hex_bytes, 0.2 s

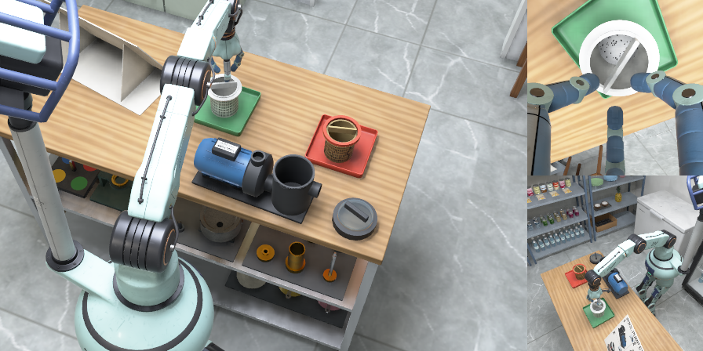R -78 1455 1377, 0 100 -1, -14 1 99, 36, tips 0 -26 146, 23 13 147, -22 13 146. Base. Camera 1625, 2 82 57, 100 -2 0

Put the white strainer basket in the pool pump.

80B816801800800800BF5800800800800800800800800800800800800
